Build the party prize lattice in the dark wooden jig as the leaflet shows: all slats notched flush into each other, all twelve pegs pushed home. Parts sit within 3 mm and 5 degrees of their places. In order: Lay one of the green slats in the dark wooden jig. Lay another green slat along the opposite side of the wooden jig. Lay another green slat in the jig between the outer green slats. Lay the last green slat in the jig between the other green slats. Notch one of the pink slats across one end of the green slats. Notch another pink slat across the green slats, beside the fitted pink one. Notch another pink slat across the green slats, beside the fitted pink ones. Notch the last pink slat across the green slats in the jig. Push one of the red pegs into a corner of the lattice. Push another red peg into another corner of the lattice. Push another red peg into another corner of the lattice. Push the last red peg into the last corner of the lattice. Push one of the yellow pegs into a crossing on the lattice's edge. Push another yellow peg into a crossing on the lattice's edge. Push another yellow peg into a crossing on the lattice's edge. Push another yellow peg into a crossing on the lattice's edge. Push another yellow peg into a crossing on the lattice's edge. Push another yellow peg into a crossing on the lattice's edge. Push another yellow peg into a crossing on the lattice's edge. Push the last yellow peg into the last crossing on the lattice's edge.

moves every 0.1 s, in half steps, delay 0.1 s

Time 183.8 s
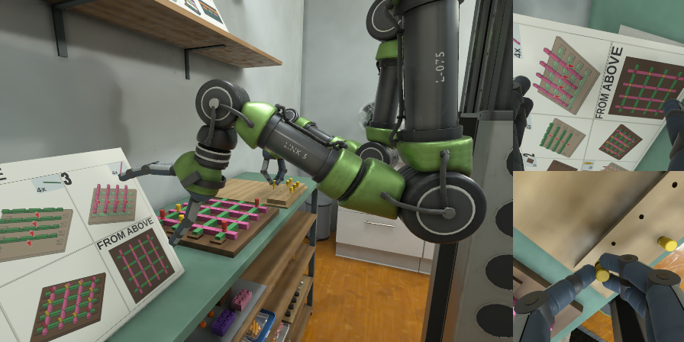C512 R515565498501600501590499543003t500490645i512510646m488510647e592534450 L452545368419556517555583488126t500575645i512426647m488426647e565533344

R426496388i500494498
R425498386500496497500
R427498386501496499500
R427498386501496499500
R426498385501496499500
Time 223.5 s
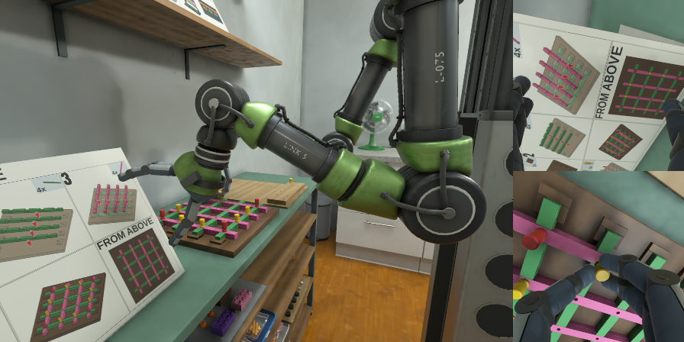C512 R468570476508600496598493516002t500490646i512509646m488509648e562528457 L452545367419556517555583489126t500575645i512426647m488426647e565533344

R501512499
R503514500
R503512500
R503508500
hold
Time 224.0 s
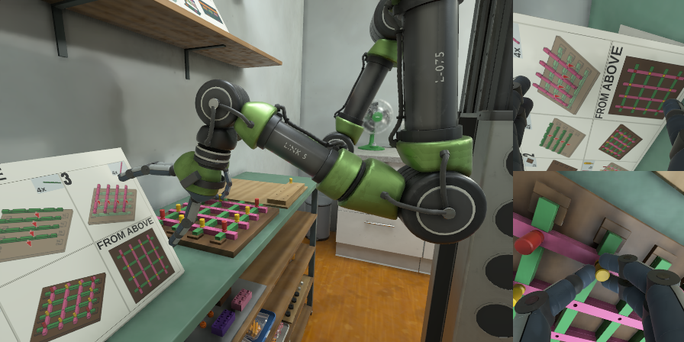C512 R468572476508600496598493516002t500490646i512509646m488509648e563528457 L452545367419556517555583489126t500575645i512426647m488426647e565533344

Rm500491496
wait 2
Rt500504498i500497499m500496498
Rt500500501i500500501m500500501
Rt500498500i500502500m500502500
Rt500497500i500503500m500503500
Rt500496499i500504499m500504499
Rt500492500i500509500m500510500
Rt500491500i500511500m500511499
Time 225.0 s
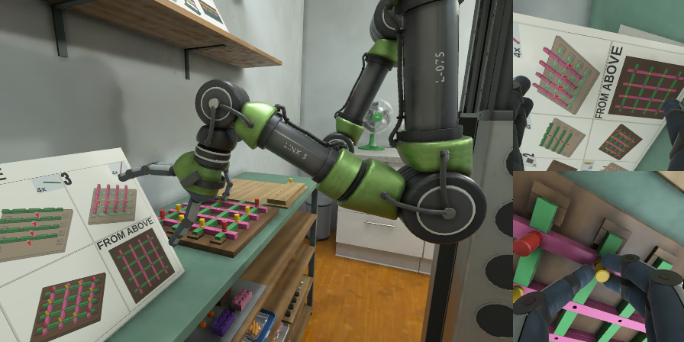C512 R468573476508600496598493516008t500487646i512512646m488512647e563529457 L452545367419557517555583489126t500575645i512426647m488426647e565533344

Ri500508500m500508499
Ri500504500
Rm500501500
R501488501
R501470501
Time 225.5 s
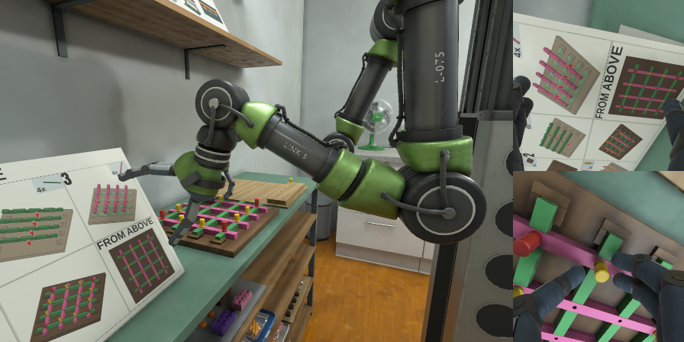C512 R468573476508600496598493516026t500478646i512521646m488522646e563529457 L452545367419556517555583489126t500575645i512426647m488426647e565533344

R518460516
R545464543501500501500
R572478570
R588488587500500503500
R596494597502500504500
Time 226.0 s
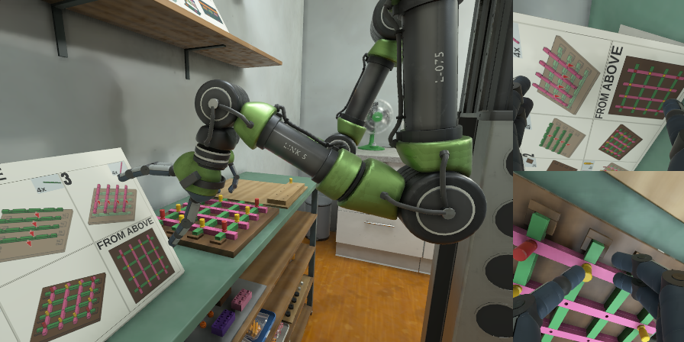C512 R473567481507600496598494516026t500478646i512521646m488522646e566530458 L452545367419557517555583489126t500575645i512426647m488426647e565533344

R599498600
R602500599503500503500
R602500599
R602498599503500503500
R600498598
